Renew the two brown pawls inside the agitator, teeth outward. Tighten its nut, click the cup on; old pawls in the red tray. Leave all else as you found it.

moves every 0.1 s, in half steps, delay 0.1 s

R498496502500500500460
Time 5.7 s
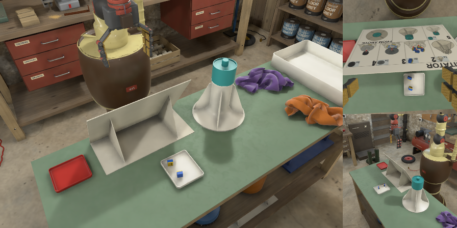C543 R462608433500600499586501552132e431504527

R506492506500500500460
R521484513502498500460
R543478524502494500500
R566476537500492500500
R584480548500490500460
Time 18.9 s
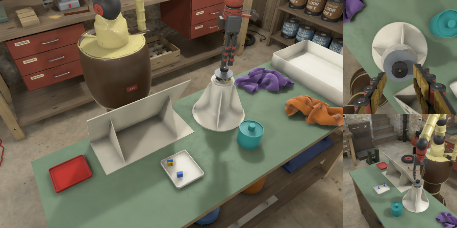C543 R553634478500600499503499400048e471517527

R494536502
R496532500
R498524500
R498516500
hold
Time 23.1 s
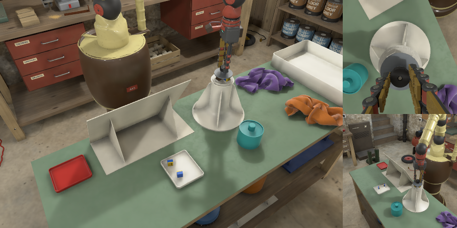C543 R552644478501600499479501598032e474520525

R496496500500396500500
R496496500500396500500
R496496500500396500500
R496496498500396500500
R496496498500396500500
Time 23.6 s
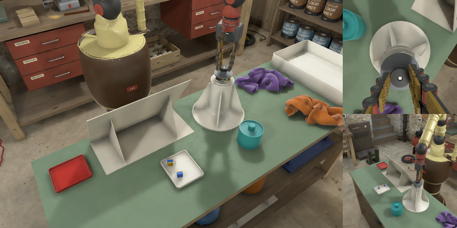C543 R552644479501600500407501537032e474520525

R496496498498396500500
R498496500498404500511
R498496500500440500500
R498496500500478500500
hold
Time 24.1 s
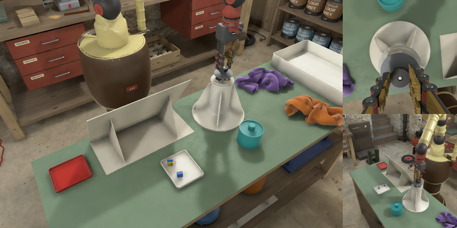C543 R552644478500600500411500454032e474520525

hold
hold
hold
hold
R496496500500544500500
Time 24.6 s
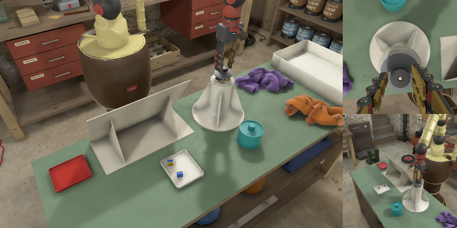C543 R552644478500600500411500454043e474520525

R498496500500590500500
R498496500500606500500
R496496502500604500500
R496496502498604500500
R496496500498606500500
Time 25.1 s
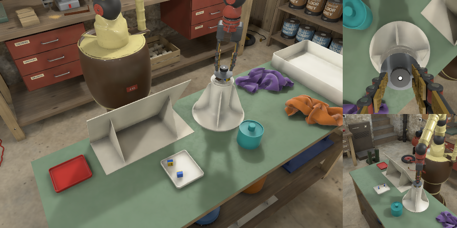C543 R552644478500600500406500533043e474520525

R498496500500606500500
R498498500500604500500
R496498500500604500500
R496496502500606500500
R496494502500606500500
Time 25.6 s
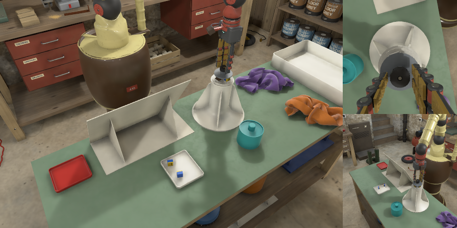C543 R552644478500600500477500597043e474521525

R498496500498604500500
R498498500498604500500
R496498502500606498500
R496496500500606498500
R496494500500604500500
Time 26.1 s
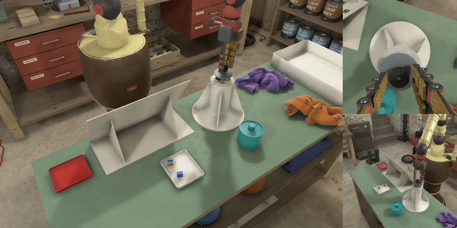C543 R552644478500600499569500572043e474520525

R498494500500604500500
R498496502500604500500
R496498502500606500500
R496498500500606500500
R496496500500604498500
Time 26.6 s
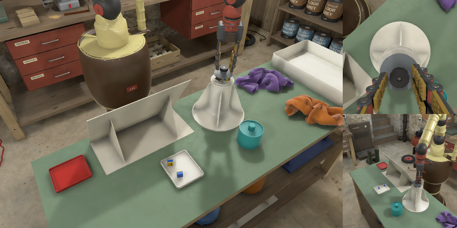C543 R552644478500600499598500482043e474521525

R496496500500604498500
R496496502500606500500
R498496502500606500500
R498496500500604500500
R498496500500598500500
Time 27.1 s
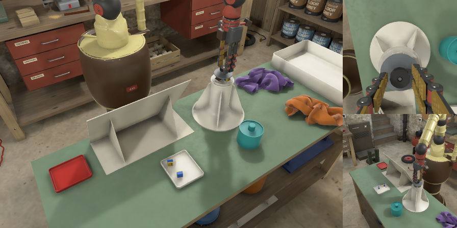C543 R552644478500600500529500404043e474521525

R496496500498562500500
R496496502
R496496502500502500500
R498496502500500500460
R498496500500500500460
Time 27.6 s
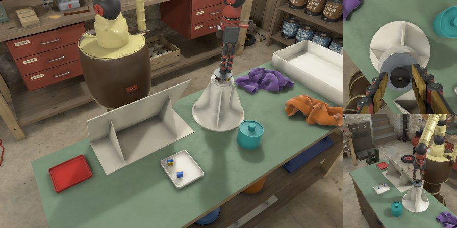C543 R552644478500600499502499400043e474521525

R498496500500498500460
hold
R496496502500500498463
Re512498491
hold
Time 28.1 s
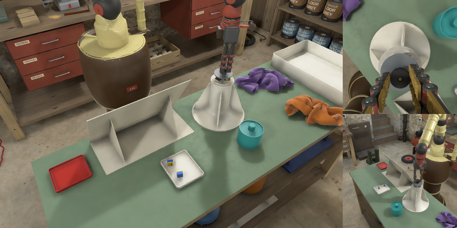C543 R552644478501600499502499400032e474521525

hold
R496496500500492500500
R496496500500456500500
R496496500500418500500
R496496500500398500500
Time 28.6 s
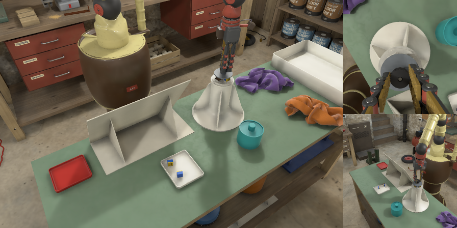C543 R552644478501600499534499406032e474520525

R496496500500394500500
R498496500500396500500
R498496500500396500500
R498496500500394500500
R498496500500394500500
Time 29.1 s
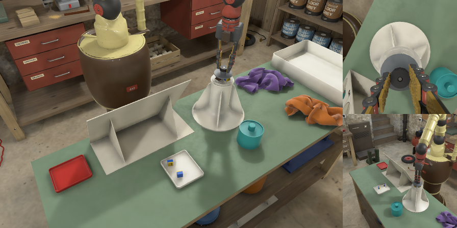C543 R552644479500600499597499477032e474520525

R498496498500394500500
R500496500500394500500
R500496500500396500500
R500496500500396500500
R498496500500394500500
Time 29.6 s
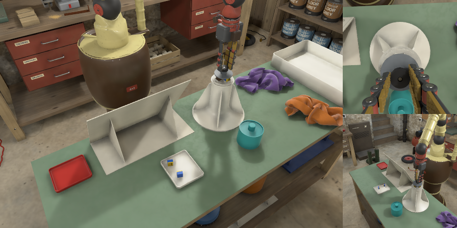C543 R552644478500600500579500561032e474520525

R498496500500394500500
R498496502500394500500
R500496502500394500500
R498496502500396500500
R498496502500396500500
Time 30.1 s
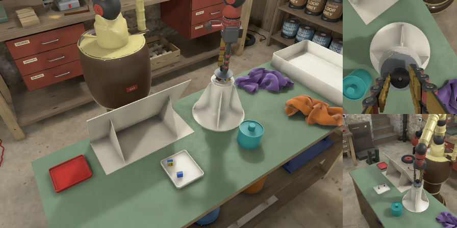C543 R552644478500600500491500600032e474520525

R498496502500394500500
R498496504500394500500
R498496504500394500500
R496496504500394500500
R496496502502396500500
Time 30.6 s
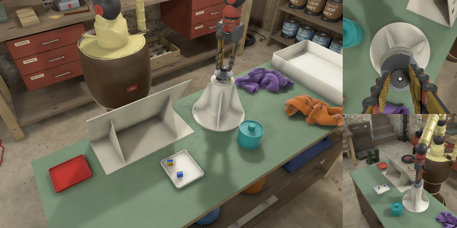C543 R552644478500600499412501547032e474520525

R496496502502396500500
R496496502502394500500
R496496502500402500511
R494496502500438500500
hold
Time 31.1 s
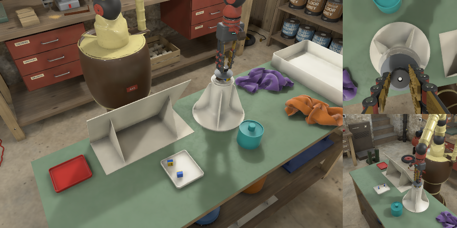C543 R553644478500600499409500458032e474520525

hold
hold
R498498500500500500500
hold
hold
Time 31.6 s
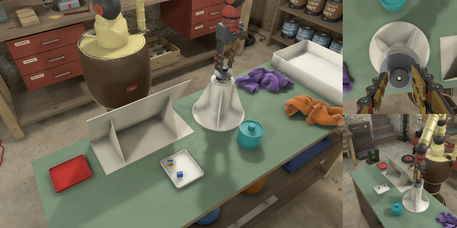C543 R552644478500600499411500454043e474520525

hold
R496494502500544500500
R498496500500588500500
R498496500500604500500
R496496500500606500500
R496496502500606500500
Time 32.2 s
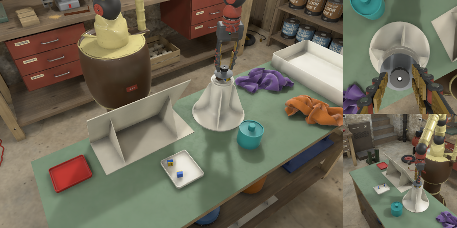C543 R552644478500600500400500504043e474520525

R496496502500606500500
R498496500498604500500
R498496500498604500500
R496498502500606500500
R496498500500606500500
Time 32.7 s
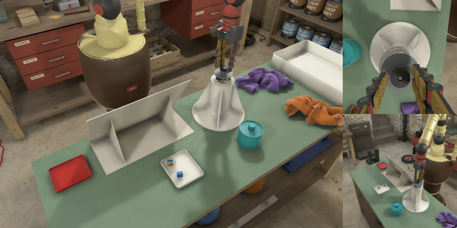C543 R552644478500600499449501586043e474520525

R496496500500604500500
R496496500500604500500
R496496502500606500500
R498496502500606500500
R498496500498604500500
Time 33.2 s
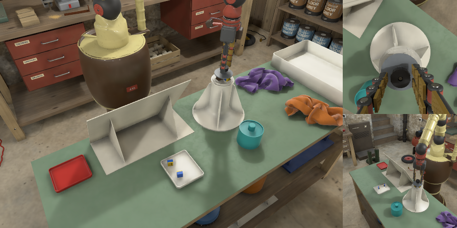C543 R552644478500600500545500589043e474520525

R496496500498604500500
R496496502500604498500
R496496502500606498500
R496496500500606500500
R498496500500604500500
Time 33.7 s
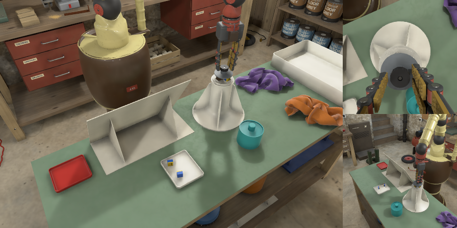C543 R552644478500600499600500501043e474520525

R498496500500604500500
R496498502500606500500
R496496502500606500500
R496496500498604498500
R498496500498604498500
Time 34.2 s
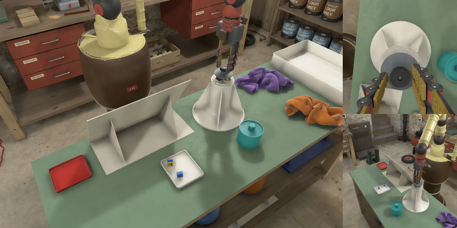C543 R552644478500600500556500417043e474520525

R498496502500598500500
R498496500500562500500
hold
hold
R496496502500500500460
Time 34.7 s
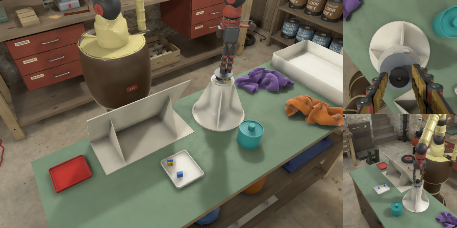C543 R552644478500600499502499400043e474520525

R496496502500500500460
R498496500500500500460
R498496500
hold
R496496502500500498460
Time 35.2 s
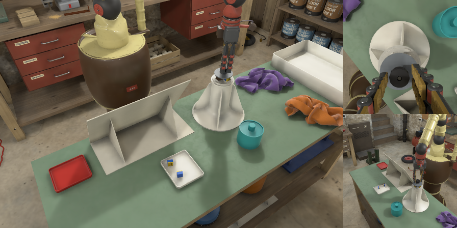C543 R552644478500600499502499400040e474520525

Re512500493
hold
hold
hold
R496496500500492500500
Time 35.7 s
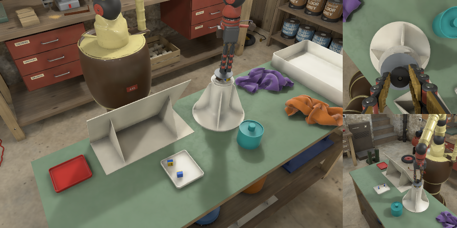C543 R552644478501600499502499400032e474520525

R496496500500454500500
R496496500500416500500
R496496500500398500500
R496496500500396500500
R498496500500396500500
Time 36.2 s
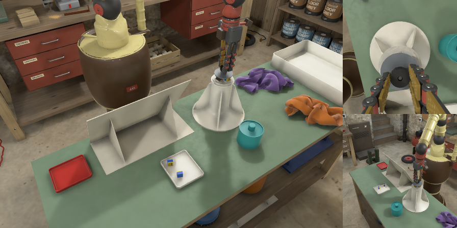C543 R552644478500600500560499420032e474520525

R498496500500394500500
R498496500500394500500
R498496500500394500500
R498496502500396500500
R496496502500396500500
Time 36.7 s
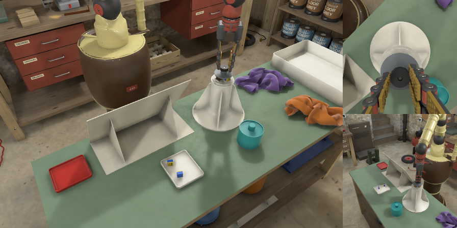C543 R552644478500600500600500497032e474520525

R496496502500394500500
R496496502500394500500
R496496502500394500500
R496496502500394500500
R496496502500396500500
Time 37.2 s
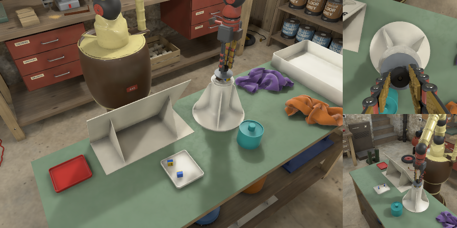C543 R552644478500600500557500582032e474520525

R496496502500396500500
R496496502500394500500
R496496502500394500500
R496496502500394500500
R496496502500394500500
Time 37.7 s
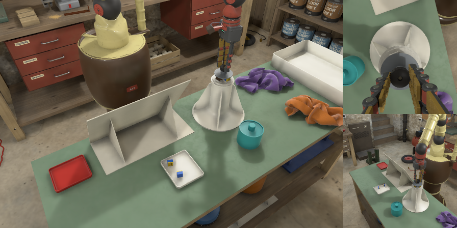C543 R553644478500600500463501593032e474520525

R496496502500396500500
R496496502500396500500
R496496502500394500500
R496496500500394500500
R496496500500394500500
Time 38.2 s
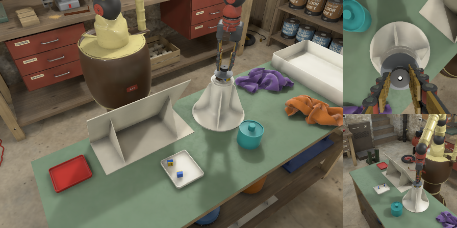C543 R553644478500600499402500519032e474520525

R496496500500402500511
R496496500500440500500
R496496500500478500500
hold
hold
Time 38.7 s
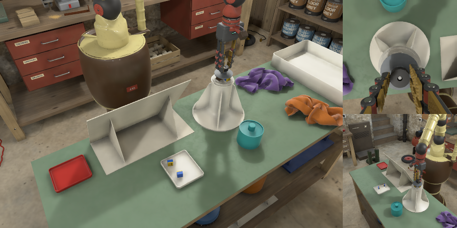C543 R552643478500600499411500454038e474520525

hold
hold
hold
R496496502500544500500
R496496502500590500500
R496496500500604500500
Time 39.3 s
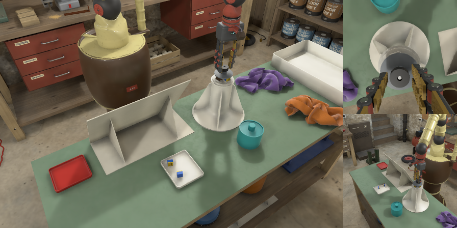C543 R552643478500600499403500475043e474520525

R498496500500604500500
R498496500500606500500
R496496500500606500500
R496496500498606500500
R496496502498604500500
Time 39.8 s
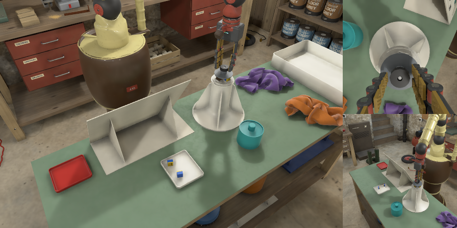C543 R552643478500600500426500568043e474520525

R496496502500604500500
R498496500500606500500
R498496500500606500500
R496498502500604500500
R496498502500604500500
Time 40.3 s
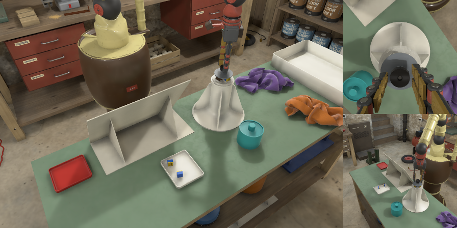C543 R552643478500600500526501597043e474520525

R496496500500606500500
R496496500500606500500
R496496500498604500500
R498496500498604500500
R498496502500604498500
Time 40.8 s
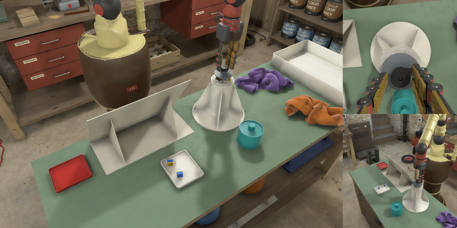C543 R552643478500600499591501540043e474520525

R496496502500606498500
R496496500500606500500
R498496500500604500500
R498496500500604500500
R496496502500606500500
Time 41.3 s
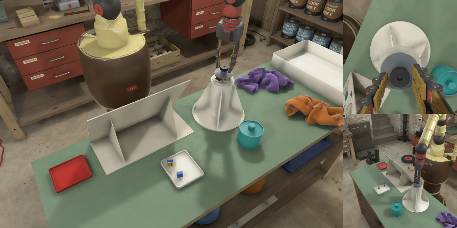C543 R552643478500600500578500437043e474520525

R496496502500606500500
R496496502498604500500
R498496500498598500500
R498496500500562498500
hold
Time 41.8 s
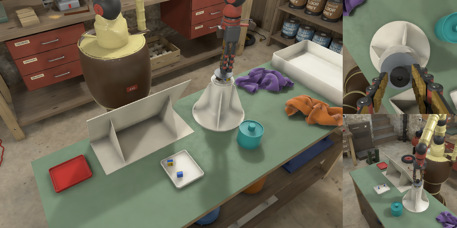C543 R552643478500600499506499400043e474520525

R496496502500502500500
R496496502500500500460
R498496500500500500460
R496496500500498500460
hold
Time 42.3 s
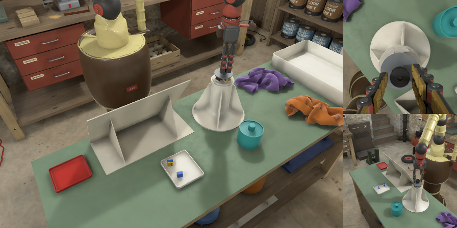C543 R552643478500600500502500400043e474520525

hold
R498496500500500500463
Re512498495
hold
hold
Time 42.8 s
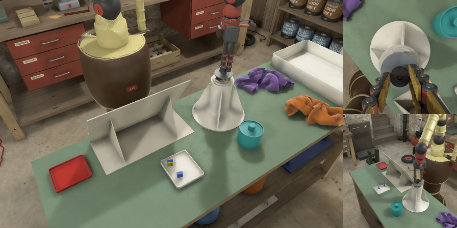C543 R552643478500600500503500400032e474520525

hold
R498496500500494498500
R498496500500456498500
R498496500500416500500
R498496502500398500500
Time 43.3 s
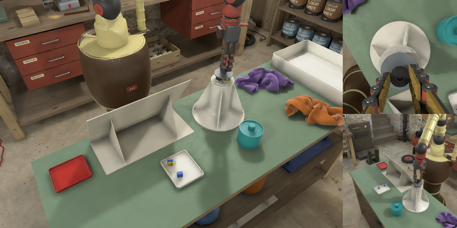C543 R552643478500600500534500406032e474520525

R498496502500396498500
R498496502500396500500
R498496502500394500500
R498496502502394500500
R496496502502394500500
